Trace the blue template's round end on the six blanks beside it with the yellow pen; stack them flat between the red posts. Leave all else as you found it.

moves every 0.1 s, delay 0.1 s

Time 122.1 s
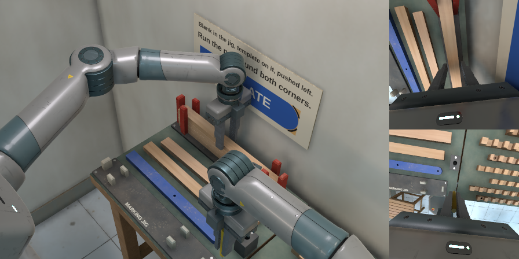C546 R516734383498600499567500425012e571670318 L522745476500600500573500568044e437671466

L463482467
L456496460500501500500
L452509458
L456519460
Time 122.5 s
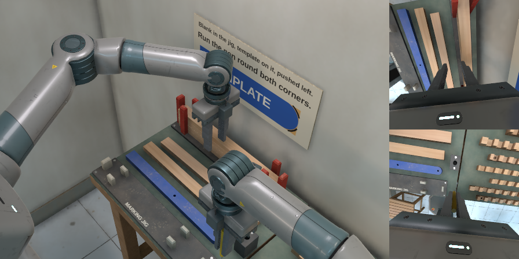C546 R516734383498600499567500425012e571670318 L511738466500600501574499568044e426665470

L462528466e476512509
L471530473
L480525481
L488516488
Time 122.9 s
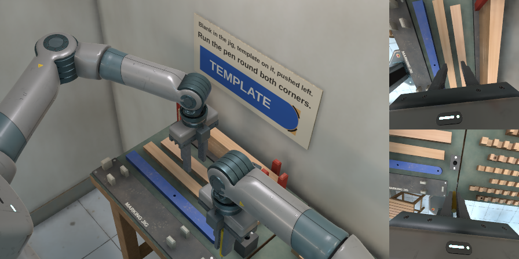C546 R516734383498600499567500425012e571669318 L498747454500600501574499567044e415668473

L494507494
L497502497
hold
hold
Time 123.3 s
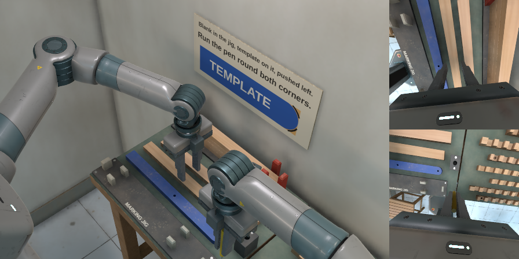C546 R516734383498600499567500425012e571669318 L495751451500600500574500567044e414670474

hold
L500506499
L500514499
L500525499
L500530499
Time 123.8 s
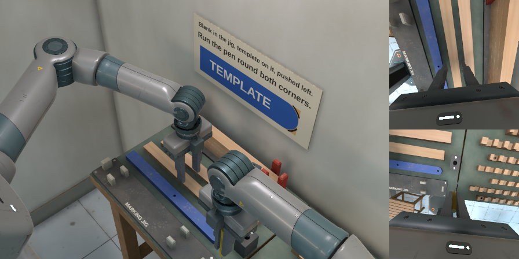C546 R516734383498600499567500425012e571669318 L495753451500600500574500567044e414672474

L499528500
L499522499
L499512499
hold
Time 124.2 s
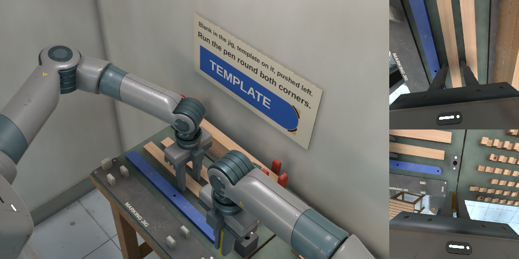C546 R516734383498600499567500425012e571669318 L495763451500600500574500567044e415677474

L500500499
L500499499500500500460
L500499499500500500460
L500499499500500500460
hold
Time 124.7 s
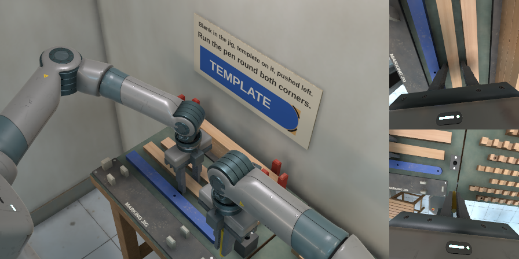C546 R516734383498600499567500425012e571669318 L495764451500600500574500567044e415678474

hold
L499499499500500500490
L499499499500500500490
L499499499500500500490
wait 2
L499494499
Re500501500 L500489499e502492500
L500481499
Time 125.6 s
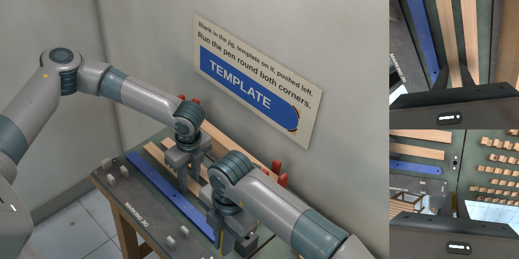C546 R516734383498600499567500425012e571669318 L495764451500600500574500567033e415678474

L499475499
L495469495
L489466490
L476474479
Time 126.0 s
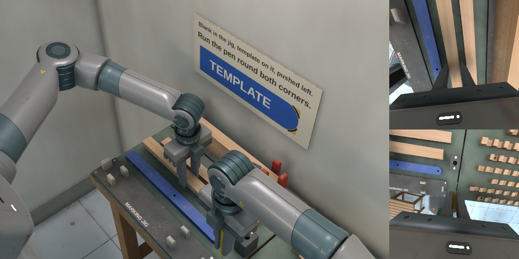C546 R516734383498600499567500425012e571669318 L495757451500600500574500567033e414673474

L464484470
L456493463e478495504
L454497461e480496503
L456499463
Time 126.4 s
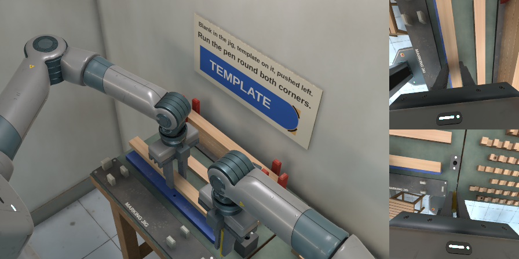C546 R516734383498600499567500425012e571669318 L485750442500600501574499567033e407670475

L461501466
L470502474
L479503481
hold
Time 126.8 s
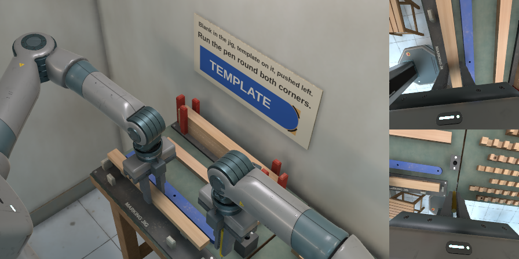C546 R516734383498600499567500425012e571669318 L471751430500600500574500567033e401670476

L495500495
hold
hold
hold
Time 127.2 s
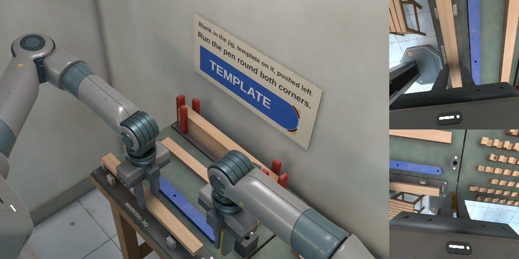C546 R516734383498600499567500425012e571669318 L469751428500600500574500567033e400670476

L500505499
L500512499
L499519499
L499521499
L499520499
